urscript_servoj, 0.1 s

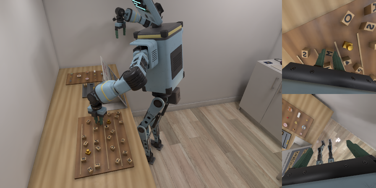R joints 108 34 -72 90 -84 111 -121, 480 -185 357, 0 0 -100, 0 -100 0, 110. L joints 92 119 -117 114 -101 58 -83, 132 597 33, -1 0 -100, -99 -15 1, 24. Torso joints 504. Base. Camera -521 1237 849, 39 -73 -56, -87 -49 2
servoj([1.8791, 0.5868, -1.2616, 1.5739, -1.4642, 1.9418, -2.1200]) # right
rq_move(0) # right
servoj([1.6137, 2.0685, -2.0402, 1.9888, -1.7707, 1.0048, -1.4550]) # left
rq_move(198) # left
set_torso([0.504])
set_base([0.000, 0.000, 0.0000])

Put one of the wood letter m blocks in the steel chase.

servoj([1.6136, 2.0672, -2.0399, 1.9873, -1.7698, 1.0049, -1.4552]) # left
rq_move(213) # left
set_base([0.000, 0.000, -0.0001])
